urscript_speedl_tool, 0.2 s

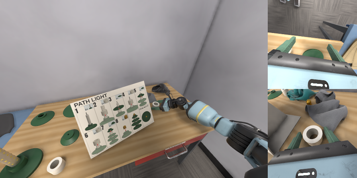R 173 528 535, -75 51 43, 50 -1 87, 76. L -463 449 -6, 1 100 0, -98 1 -20, 110. Base. Head -12 34. Camera 1352, 0 56 83, 100 0 0

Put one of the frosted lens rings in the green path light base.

speedl(in_tool([0.000, 0.000, 0.000, 0.00, 0.00, 0.00]), a=5) # right
rq_move(88) # right
speedl(in_tool([0.000, 0.000, 0.000, 0.00, 0.00, 0.00]), a=5) # left
rq_move(0) # left
set_base([0.000, 0.000, 0.00])
set_head([0.00, 0.00])
